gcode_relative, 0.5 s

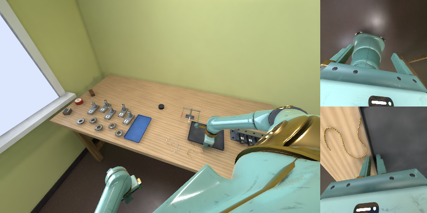R 259 -525 19, 1 1 -100, 56 -83 0, 17. L 285 -11 45, 0 0 -100, 0 -100 0, 110. Head -36 43. Camera 90 -49 736, 59 -43 -68, -58 -81 0

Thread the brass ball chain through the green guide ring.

T1 G91 G1 X0.2 Y1.1 Z7.9 A0.0 B0.0 C-0.2 S26.4
